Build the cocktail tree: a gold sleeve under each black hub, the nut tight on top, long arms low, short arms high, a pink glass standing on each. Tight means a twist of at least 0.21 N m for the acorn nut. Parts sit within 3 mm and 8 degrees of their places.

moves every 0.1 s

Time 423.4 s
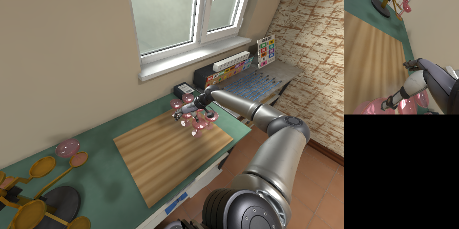C546 R519629369499600500401499512080t513482600i517595602m504596602r490597599e577572305 E463546

R552504510
R536503507
R519502504500501499500
hold
hold
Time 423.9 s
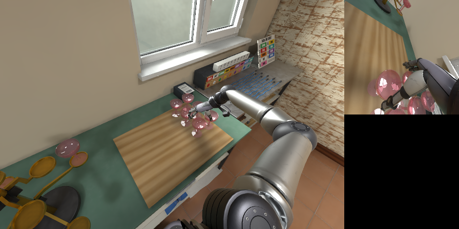C546 R534631373500600500401500514080t513482600i517595602m504596602r490597599e579573303 E463546

hold
hold
hold
hold
R498499499
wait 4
R498512501
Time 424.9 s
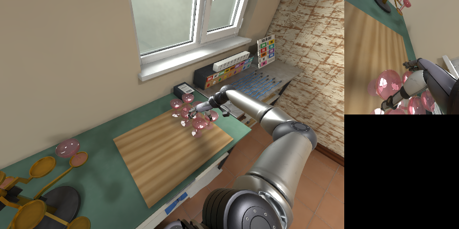C546 R534631373500600500401500515080t513482600i517595602m504596602r490597599e579573303 E463546

R497523502500499500500
R497531502
R498528501
R499518500500500500500
R500508499
